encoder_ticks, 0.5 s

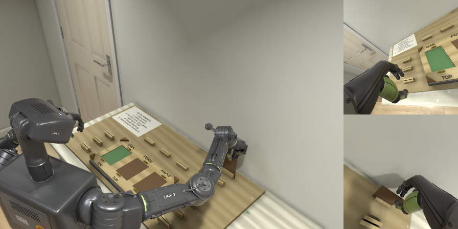R joints 73 35 -55 47 45 -65 29, 698 -392 987, -1 0 -100, 94 -34 -1, 16, tips 16 31 124, 23 63 125, 6 61 125, -10 41 66, -22 39 59. L joints 31 56 -12 120 52 -92 31, 465 328 1040, 1 1 -100, -100 1 -1, 36, tips 15 -21 124, 24 -73 125, 6 -72 125, -10 -41 66, -21 -39 60. Torso joints 467. Base. Camera -389 -662 1977, 72 39 -57, 47 -89 -2
2873,2442,1422,2588,2564,1310,2382,16,16,31,124,23,63,125,6,61,125,-10,41,66,-22,39,59,2397,2688,1914,3417,2635,1004,2395,36,15,-21,124,24,-73,125,6,-72,125,-10,-41,66,-21,-39,60,467,0,0,2048

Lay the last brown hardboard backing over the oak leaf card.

2870,2442,1422,2588,2563,1314,2383,0,15,39,124,23,54,125,6,52,125,-10,41,66,-21,39,59,2397,2688,1914,3417,2635,1004,2395,36,15,-21,124,24,-73,125,6,-72,125,-10,-41,66,-21,-39,60,467,0,0,2048
